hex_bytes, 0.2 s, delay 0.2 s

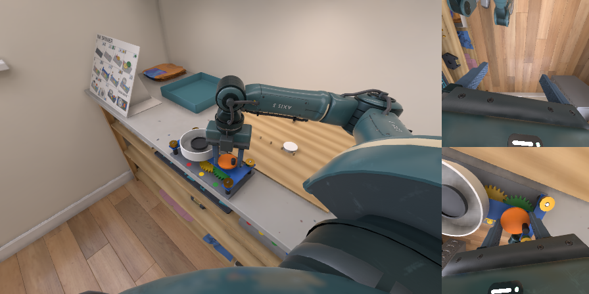R 20 386 372, 0 100 1, 98 0 -18, 55. L -370 305 -31, 0 100 0, -81 0 -59, 110. Base. Head -36 42. Camera 455, 0 67 75, 100 0 0

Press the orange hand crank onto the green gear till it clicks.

80080080080280180F984800800800800800800000800800800800800
